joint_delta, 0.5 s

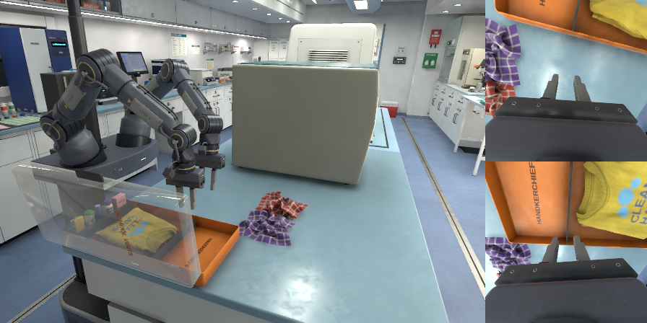R joints -3 52 -9 75 -14 53 89, 578 -218 116, 0 3 -100, -99 -13 0, 30. L joints -28 68 -7 61 -4 55 -56, 571 -72 117, 0 -16 -99, -99 -13 2, 30. Torso joints 596. Base. Camera 1059 -954 579, -35 87 -34, 93 38 2

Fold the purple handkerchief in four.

B518510500
